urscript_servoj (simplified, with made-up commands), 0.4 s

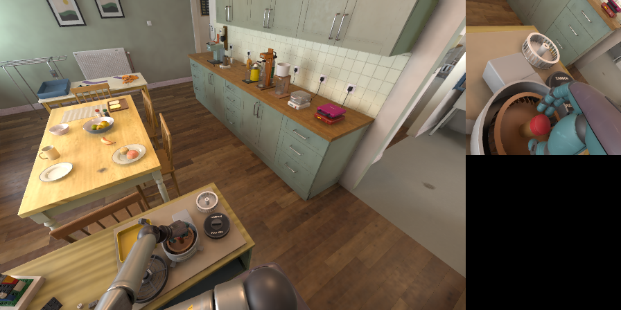R joints -74 96 -63 92 -119 -42 -114, 511 131 885, 0 1 -100, 44 -90 -1, 43, tips 14 18 124, 24 76 126, 6 76 125, -10 40 61, -22 40 55. Torso joints 871. Base. Camera 15 115 1765, 66 -38 -65, -49 -87 0
servoj([-1.2954, 1.6793, -1.1073, 1.6050, -2.0824, -0.7310, -1.9819])
rq_move(142)
set_thumb([0.014, 0.018, 0.124])
set_index([0.024, 0.076, 0.126])
set_middle([0.006, 0.076, 0.125])
set_ring([-0.010, 0.040, 0.061])
set_little([-0.022, 0.040, 0.055])
set_torso([0.871])
set_base([0.000, 0.000, 0.0000])

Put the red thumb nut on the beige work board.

servoj([-1.0703, 1.7383, -1.2103, 1.2392, -2.1587, -1.3802, -1.1658])
rq_move(146)
set_thumb([0.015, 0.019, 0.124])
set_index([0.023, 0.075, 0.125])
set_middle([0.007, 0.075, 0.125])
set_ring([-0.010, 0.040, 0.064])
set_little([-0.021, 0.039, 0.060])
set_base([0.000, 0.000, -0.0003])
